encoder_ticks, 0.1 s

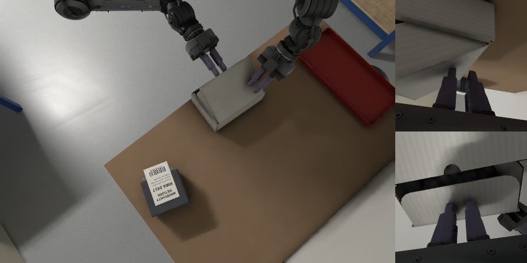R joints -2 1 -59 87 64 -6 4, 466 -10 129, 98 -9 -17, 9 100 0, 18. L joints 72 25 -100 64 -39 25 44, 578 40 122, 0 -67 -74, 100 -1 0, 18. Torso joints 571. Base. Camera 720 -323 939, -18 16 -97, 65 76 0
2020,2056,1377,3040,2776,1977,2089,18,2867,2331,907,2777,1605,2336,2544,18,571,0,0,2048

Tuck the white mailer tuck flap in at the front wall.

2024,2051,1384,3015,2768,1985,2106,18,2861,2332,905,2778,1608,2331,2541,18,571,0,0,2048
